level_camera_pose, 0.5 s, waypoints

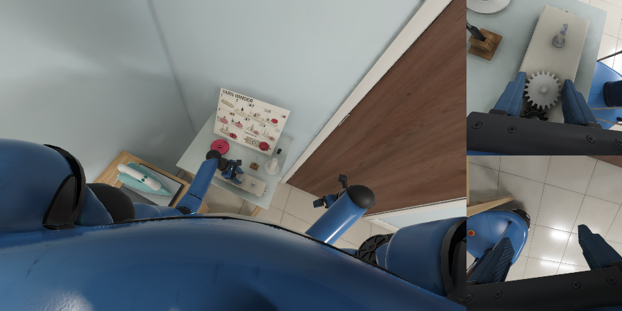R 424 734 139, 8 99 8, 100 -8 -2, 94. L 37 859 315, 59 79 -17, -28 0 -96, 53. Base. Head 9 62. Camera 905, 0 88 47, 100 0 0
R606683285508599508600492498094 L509715329559579483472500404053 B500500500 E500500

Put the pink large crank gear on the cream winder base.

L509713329559579483472501404064 E499500
